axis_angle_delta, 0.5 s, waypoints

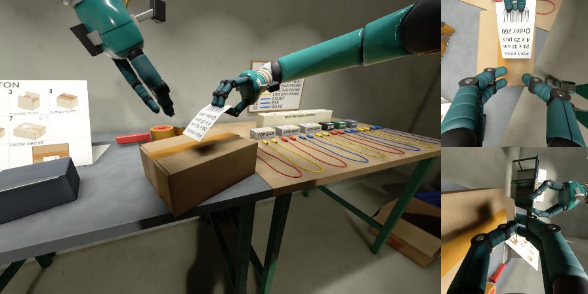R 482 -305 206, -1 94 -34, -1 34 94, 0, tips 0 -4 144, 12 8 146, -12 8 146. L 474 -160 222, 13 -47 -87, -99 -1 -14, 25, tips 0 21 146, 12 -20 147, -12 -20 147. Base. Head -39 23. Camera 180 -59 262, 72 -58 -39, -63 -78 0

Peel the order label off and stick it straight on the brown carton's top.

right position: -0.3 0.1 -1.8; rotation: -0.99 0.05 0.09 0.1; thumb: 0.0 2.0 -1.2; index: 0.0 -2.0 -1.1; middle: 0.0 -1.9 -1.0
left position: 0.1 0.0 0.1; rotation: -0.64 -0.71 0.30 0.5; gripper: 2.6; thumb: 0.0 0.1 0.0; index: 0.0 -0.1 0.0; middle: 0.0 -0.1 0.0
base: 0.0 0.0 0.0
